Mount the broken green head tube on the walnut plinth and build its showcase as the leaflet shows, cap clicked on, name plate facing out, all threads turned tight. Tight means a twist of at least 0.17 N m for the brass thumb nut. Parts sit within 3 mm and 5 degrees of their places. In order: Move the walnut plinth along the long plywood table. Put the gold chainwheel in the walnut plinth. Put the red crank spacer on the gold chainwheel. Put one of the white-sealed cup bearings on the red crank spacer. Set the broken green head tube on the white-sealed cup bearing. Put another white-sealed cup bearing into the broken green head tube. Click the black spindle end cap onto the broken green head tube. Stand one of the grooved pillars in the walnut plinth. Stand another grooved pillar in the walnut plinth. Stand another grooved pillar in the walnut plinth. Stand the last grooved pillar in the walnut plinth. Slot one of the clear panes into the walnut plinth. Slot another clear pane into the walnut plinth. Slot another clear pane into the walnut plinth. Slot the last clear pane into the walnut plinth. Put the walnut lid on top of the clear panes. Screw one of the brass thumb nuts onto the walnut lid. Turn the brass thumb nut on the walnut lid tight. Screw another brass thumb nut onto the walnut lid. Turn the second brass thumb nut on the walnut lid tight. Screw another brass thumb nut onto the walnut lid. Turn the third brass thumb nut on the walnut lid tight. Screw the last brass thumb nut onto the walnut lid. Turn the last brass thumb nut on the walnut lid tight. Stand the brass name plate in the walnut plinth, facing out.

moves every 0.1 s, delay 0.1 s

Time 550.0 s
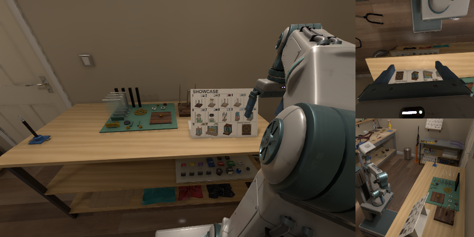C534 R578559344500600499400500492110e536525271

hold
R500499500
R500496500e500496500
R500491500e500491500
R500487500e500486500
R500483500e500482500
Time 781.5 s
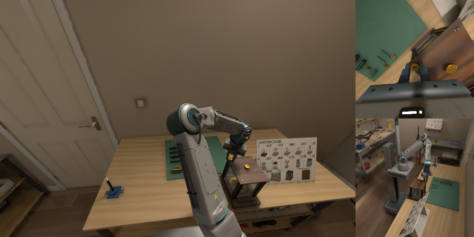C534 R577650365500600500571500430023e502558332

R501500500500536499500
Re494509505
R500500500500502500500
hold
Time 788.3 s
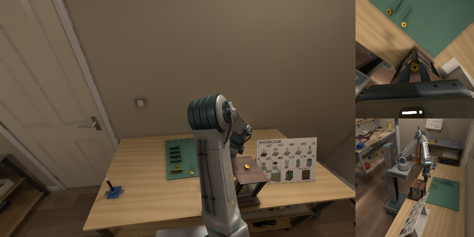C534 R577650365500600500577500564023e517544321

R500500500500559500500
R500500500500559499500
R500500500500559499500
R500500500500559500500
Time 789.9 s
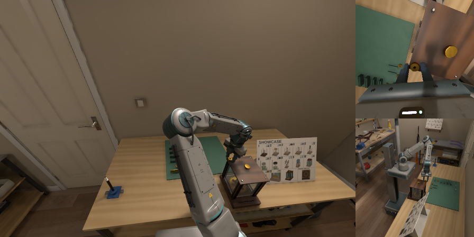C534 R578650365501600500556499417031e500560334

R500500500500444500500
R500500500500441500500
R499500500500441500500e517480486
R500500499500441499500
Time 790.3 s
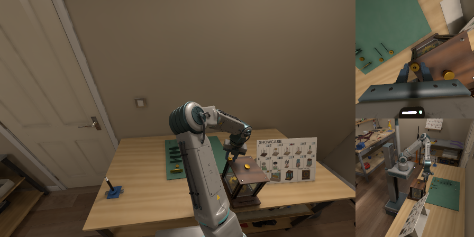C534 R578650365500600500599500486031e508551328

R500500500500441499500
R500499500499441500500
R500499500499442500500
R500500500500442500500
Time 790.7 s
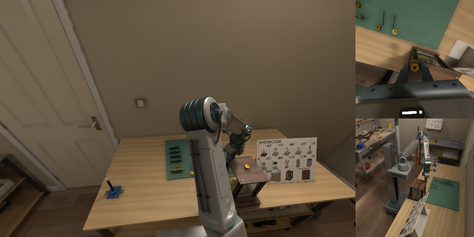C534 R577650365501600499576500565031e516544322

R500500500500441500500
R500499500500441500500
R500499500499441500500
R500500499499442500500
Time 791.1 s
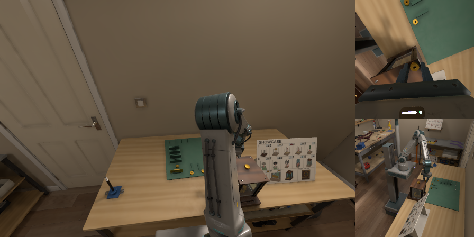C534 R577650365501600500502500600031e525539316

R500500500500442500500
R500500500500441500500e514495492
R500500500500441500500
R499500500499441500500
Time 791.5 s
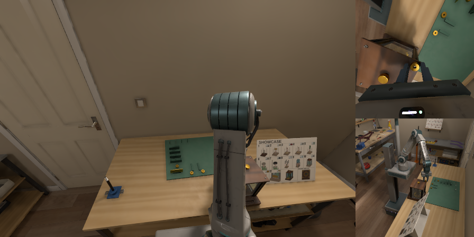C534 R577650365501600500426501567031e532537313

R500500500499441500500
R500500500500441500500
R500500500500442500500
R500500499500442500500
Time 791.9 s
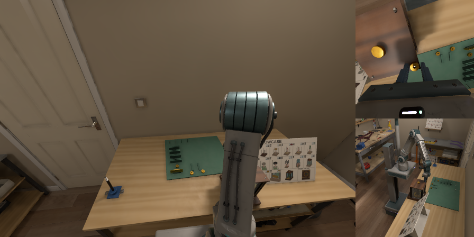C534 R577650365501600500401501489031e538535310

R500499500500441500500
R500499500500441500500
R500500500500441500500
R500501500500441500500
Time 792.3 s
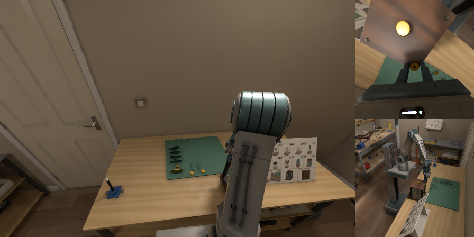C534 R577650365501600500443500418031e543534307

R500500500500441500500
R500500500500445499500e506499497
R500500500500460499500
R500500500500478500481
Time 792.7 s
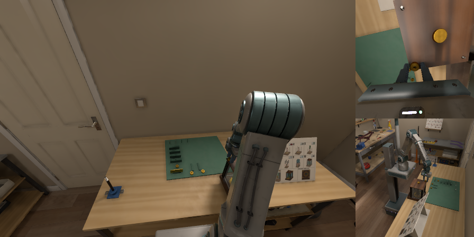C534 R577650365501600500513500401031e546534306

R500500499500491500500
hold
R500500500
R500500500500504500500
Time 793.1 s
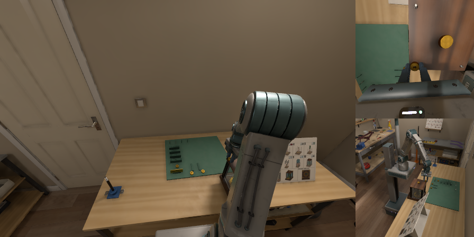C534 R577650365501600500521500402024e546534305

R500500500500524500500
R500500500500546500500
R500500500500557500500
R500500500500559500500
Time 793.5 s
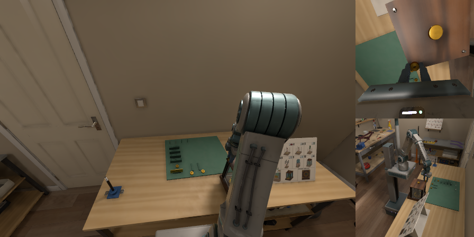C534 R577650365501600500468500405024e544534307

R500500500500559500500
R500500500501559500500
R500500499501559500500
R500500499501559500500e486502506
